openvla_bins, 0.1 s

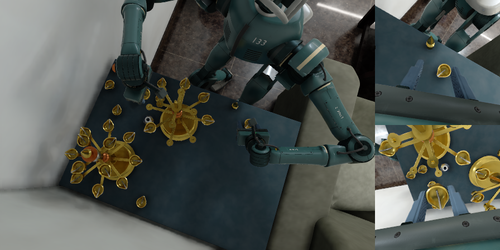R -145 -104 847, 0 20 98, -30 94 -19, 40. L 238 -3 1015, 1 -49 87, 100 2 0, 54. Base. Camera 1120, 0 -20 -98

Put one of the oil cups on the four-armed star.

139 132 131 128 128 125 69 135 128 140 127 129 133 124 128 128 128
